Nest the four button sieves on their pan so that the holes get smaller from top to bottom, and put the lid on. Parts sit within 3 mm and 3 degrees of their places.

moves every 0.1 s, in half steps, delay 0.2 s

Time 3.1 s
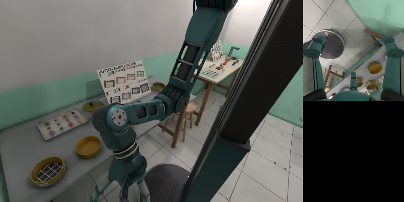C534 R488614301485599495413489547148t500416653i573542653m427542653e527567358

hold
R496496515499506503500t500506500i495497500m505497500
R490492538498516504500t500512500i490494500m510494500
R480486564496524508500t500511500i490494500m510494500
R474482580495530511500t500509500i491495500m509495500
R473480588495536513500t500506500i491495500m509495500
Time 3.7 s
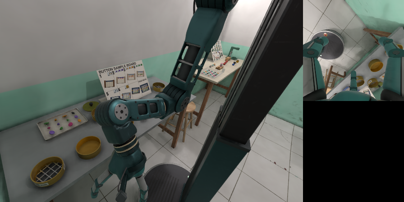C534 R486612308482598495418487556130t500426653i564537653m436537653e530569364

R472480591495538513500t500505500i491495500m509495500
R471480589495536513500t500505500i491495500m509495500
R470480588496536512500t500507500i491495500m509495500
R471480589496536512500t500508500i491495500m509495500
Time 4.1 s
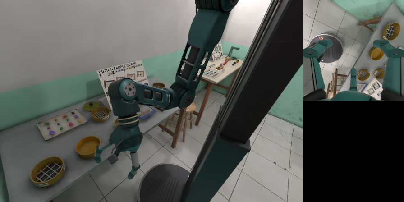C534 R480608326472596497436484575110t500434653i553531653m447531653e538572374

R471480589496536512500t500508500i490494500m510494500
R471480589495536513500t500508500i490494500m510494500
R471478589495536513500t500508500i490494500m510494500
R471480589495536513500t500508500i490494500m510494500
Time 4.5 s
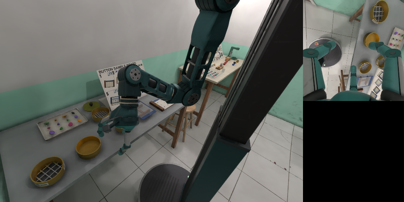C534 R474603345464593501459483590086t500444653i542524653m458524653e545572379

R470480588496538512500t500509500i489494500m511494500
R472480587496538512500t500512500i489494500m511494500
R470480588496536512500t500512500i489494500m511494500
R470480588496536512500t500513500i495497500m505497500
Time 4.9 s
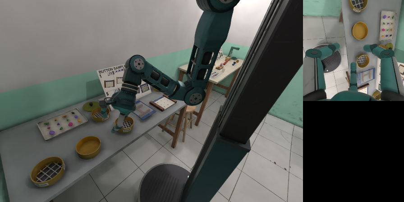C534 R468599363457590507485485598059t500455653i530517653m470517653e550572379

R468480589496536512500t500513499i495497499m504497499
R470480588495536513500t500502499m503498499
R470478588495536513500t500508496i486492494m514492494
R470480588496538512500t500503500i499500500m501499500
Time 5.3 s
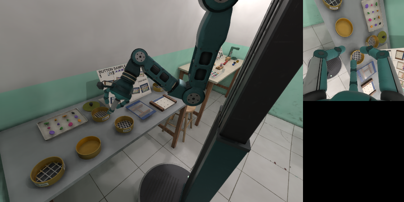C534 R462595382452587515511489599039t500469652i523513652m477513652e549572379

R468480589496538512500t500503501
R470480588496536512500t500500502
R471480589496536512500t500502499i497498499m503499499
R471478589495536513500t500510496i486492494m514492494
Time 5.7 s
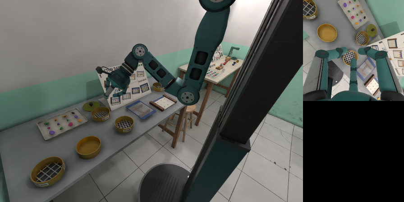C534 R456591401450583525537495593034t500472652i521512652m479512652e545572380

R470480588495538513500t500502499i498499499m502499499
R470478588496538512500t500499502i506503502m494503502
R468478589495536511500
R470480588495536511500
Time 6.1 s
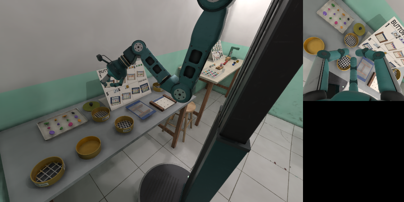C534 R450586420451580535560503580025t500476651i517510650m483510650e539572384

R470480588496536512500
R473482578496532512500
R479484565497526509500
R486488541497518507500
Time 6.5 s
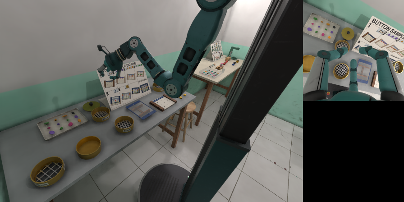C534 R444582438454578543577511562035t500474653i522513652m478513652e531570390

R493494519
hold
hold
R501500497
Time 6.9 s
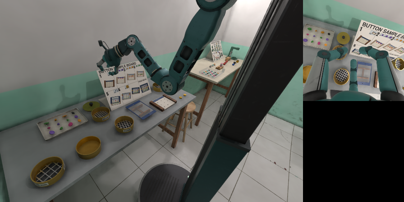C534 R442581443456577546582514556035t500474653i522513652m478513652e529569392

hold
hold
R500506500
R500516500e502516499
R500526500e500528500
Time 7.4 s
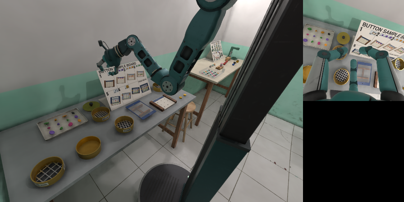C534 R442581443456577546582514556035t500474653i522513652m478513652e529570392

R500534500e498538501
R500540500e500542500
R500552500e503546498
R500556500e505546497
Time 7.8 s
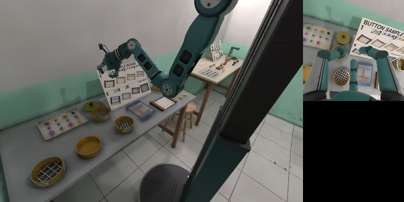C534 R442587443456577546582514556035t500474653i522513652m478513652e529576392

R500550500e503544498
R500544500e502544499
R500542500e500544500
R500544500e500544500
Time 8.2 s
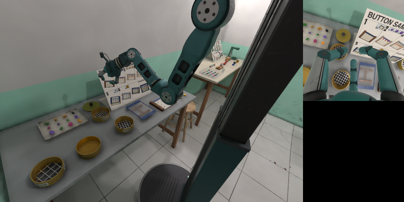C534 R442597443456577546582514556035t500474653i522513652m478513652e530586392

R500540500e500544500
R500542500e500544500
R500540500e500544500
R500544500e500544500
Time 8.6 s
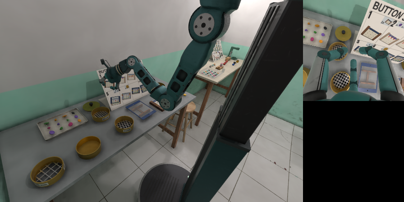C534 R442606443455577546582514556035t500474653i522513652m478513652e530595392

R500546500e502544499
R500544500e502544499
R500540500e500542500
R500540500e500542500
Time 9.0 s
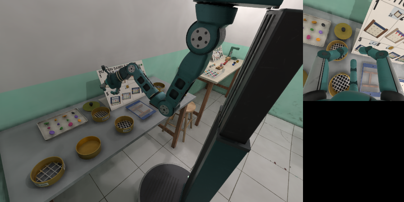C534 R442615443456577546582514556035t500474653i522513652m478513652e530604392

R500540500e500542500
R500540500e500542500
R500540500e500542500
R500542500e500542500
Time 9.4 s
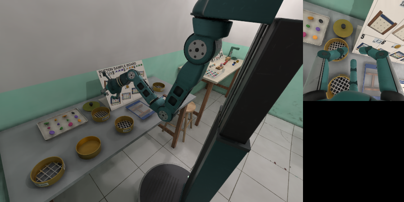C534 R442624443456577546582514556035t500474653i522513652m478513652e530612392

R500544500e500544500
R500544500e500544500
R500542500e500544500
R500540500e498544501
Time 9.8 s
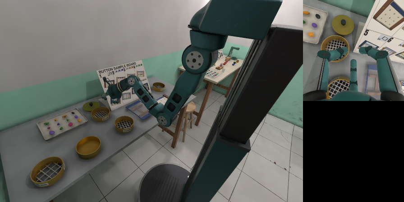C534 R442634443456577546582514556035t500474653i522513652m478513652e530621392

R500534500e497544502
R500526500e497536502
R500516500e498522501
hold
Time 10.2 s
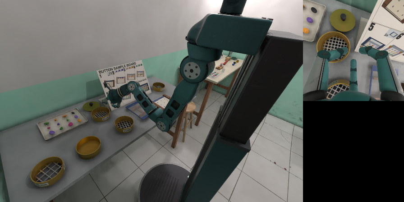C534 R442640443455577546582514556035t500474653i522513652m478513652e529630392

hold
R502522492t500502500i499500500m501500500
R501546487t500501500
R497562492t500509497i490494496m510494496
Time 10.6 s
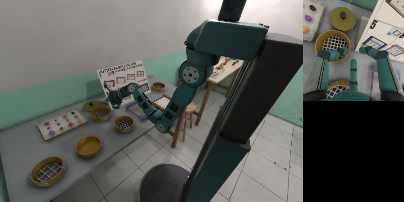C534 R442642443455577546582514556035t500474653i522513652m478513652e530631392

R491562504t500503500i499499500m501499500
R488562511t500505498i495497498m505497498
R489552512t500511495i486492493m514492493
R493532507t500501500i499500500m501500500
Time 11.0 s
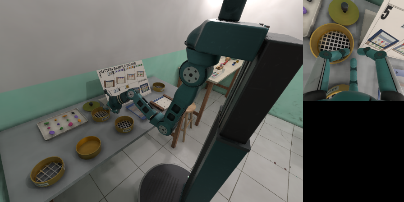C534 R441655443456577546582514556024t500480652i518510651m482510651e532632390

Rt500505498i494496497m506496497
Rt500492504i509505505m491505505
hold
Rt500497503i504503504m496503504
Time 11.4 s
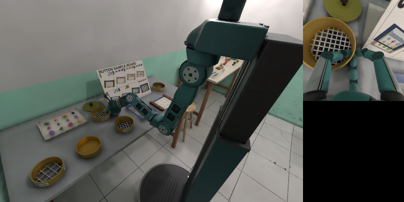C534 R440659444456577546582514556012t500485650i512507649m488507649e532632390

Rt500504500i498499501m502499501
hold
Rt500505500i496497500m504498500
Rt500504500i496498500m504498500
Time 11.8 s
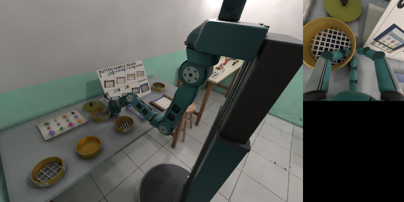C534 R440659444456577546582514556019t500483652i516509652m485509652e532632390

Rt500504500i496498500m504498500
Rt500505500i496497500m504498500
Rt500499500i496498500m504498500
R501500502t500499500i496498500m504498500
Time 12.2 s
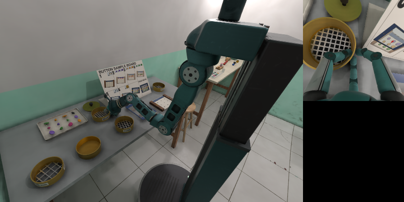C534 R440659443456577546582514556009t500487653i511506652m489506652e532632390

Ri495497500m500500499
Rm499500500
Rt500512494i487493491m514492491
Rt500523486i475486478m528484479
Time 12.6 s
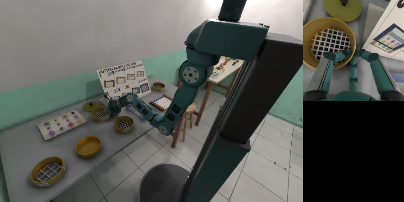C534 R440659444456577546582514556005t500486653i507504653m491505652e532632390

Rt500530479i467481466m535480467
Ri468482468
hold
R500494500t500528481
R500474500
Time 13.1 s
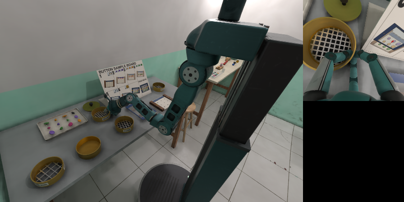C534 R440660444456577546582514556000t500489651i504502651m493504651e532632390

R500452500
R500442500501500502500
R502448499
R502466499
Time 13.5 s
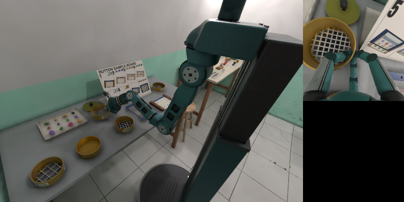C534 R440651444456577546582513556000t500489651i504502651m493504651e531631391

hold
hold
hold
R497492478498490501500
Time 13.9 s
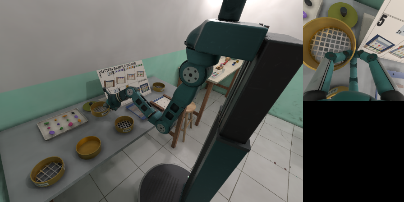C534 R440648444456577546582513556000t500489651i504502651m493504651e530631391

R494486456500480500500
R494482437500470500500
R492482428501466502500
R492484423500464500500
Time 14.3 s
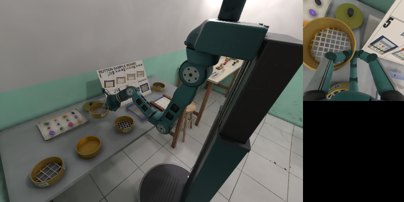C534 R439646436451577541574513566000t500489651i504502651m493504651e530631391

R491488422500462500500
R491490422500462500500
R491494422500462500500
R490494425500464500500
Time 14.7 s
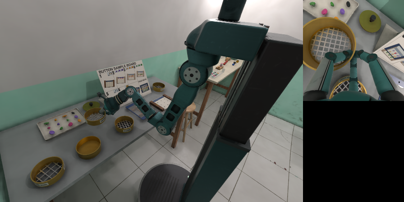C534 R436644418441577526552511585000t500489651i504502651m493504651e530631389

R490496425500464500500
R490496425501464497500
R491498422501462497500
R490500425500462500500
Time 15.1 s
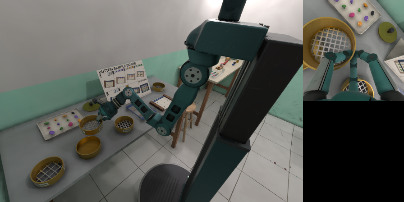C534 R434643404438577513532510594000t500489651i504502651m493504651e529631388

R491502426500464500500
R491502436499470498500
R494502451499476498500
R497502473498486501500
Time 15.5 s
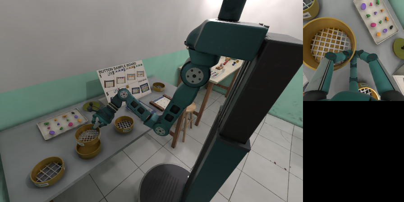C534 R431644387437578497506508599000t500489651i504502651m493504651e525630387

hold
hold
R501498502497500499500
hold
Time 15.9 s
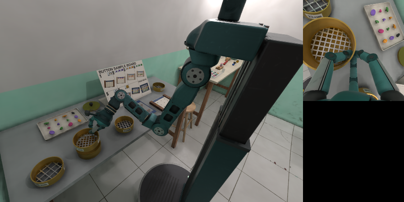C534 R431644385437578494501508600000t500489651i504502651m493504651e524630387

hold
R499510498499500498500
R499522498
R499524498
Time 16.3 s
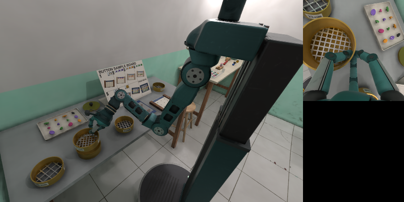C534 R431645385438578494501509600000t500489651i504502651m493504651e524630387

R500516500497500499500
R500512500
R501512502
R503516501493500500500
